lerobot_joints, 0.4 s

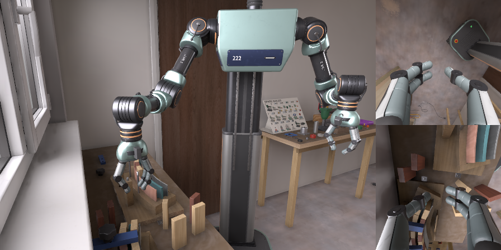R joints 27 22 66 19 -95 -139, 547 -413 971, 0 0 -100, -64 77 0, 29, tips 0 -24 145, 12 22 147, -12 22 147. L joints -19 27 131 27 -108 60, 305 299 1017, 0 0 -100, -75 -66 1, 23, tips 0 21 145, 12 -19 146, -12 -19 146. Torso joints 911. Base. Camera 1169 -206 1320, -97 -7 -25, -7 100 -1
{"right_j1.pos": 27.4, "right_j2.pos": 21.6, "right_j3.pos": 65.5, "right_j4.pos": 19.3, "right_j5.pos": -94.6, "right_j6.pos": -138.7, "right_grip.pos": 23, "right_thumb_x.pos": 0.0, "right_thumb_y.pos": -23.7, "right_thumb_z.pos": 145.4, "right_index_x.pos": 11.5, "right_index_y.pos": 22.3, "right_index_z.pos": 146.9, "right_middle_x.pos": -11.5, "right_middle_y.pos": 22.4, "right_middle_z.pos": 146.9, "left_j1.pos": -18.7, "left_j2.pos": 26.8, "left_j3.pos": 130.8, "left_j4.pos": 27.0, "left_j5.pos": -108.1, "left_j6.pos": 59.6, "left_grip.pos": 19, "left_thumb_x.pos": 0.0, "left_thumb_y.pos": 21.0, "left_thumb_z.pos": 145.2, "left_index_x.pos": 11.5, "left_index_y.pos": -19.5, "left_index_z.pos": 146.4, "left_middle_x.pos": -11.5, "left_middle_y.pos": -19.5, "left_middle_z.pos": 146.4, "t1.pos": 911.4, "forward.pos": 0.0, "left.pos": 0.0, "turn_left.pos": 0.0}

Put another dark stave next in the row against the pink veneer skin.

{"right_j1.pos": 29.1, "right_j2.pos": 27.9, "right_j3.pos": 52.5, "right_j4.pos": 24.3, "right_j5.pos": -85.5, "right_j6.pos": -138.1, "right_grip.pos": 23, "right_thumb_x.pos": 0.0, "right_thumb_y.pos": -23.1, "right_thumb_z.pos": 145.3, "right_index_x.pos": 11.5, "right_index_y.pos": 22.4, "right_index_z.pos": 146.9, "right_middle_x.pos": -11.5, "right_middle_y.pos": 22.6, "right_middle_z.pos": 146.8, "left_j1.pos": -18.7, "left_j2.pos": 26.9, "left_j3.pos": 130.8, "left_j4.pos": 27.1, "left_j5.pos": -108.0, "left_j6.pos": 59.6, "left_grip.pos": 19, "left_thumb_x.pos": 0.0, "left_thumb_y.pos": 21.8, "left_thumb_z.pos": 145.2, "left_index_x.pos": 11.5, "left_index_y.pos": -19.4, "left_index_z.pos": 146.3, "left_middle_x.pos": -11.5, "left_middle_y.pos": -19.4, "left_middle_z.pos": 146.3, "t1.pos": 911.4, "forward.pos": 0.0, "left.pos": 0.0, "turn_left.pos": 0.0}
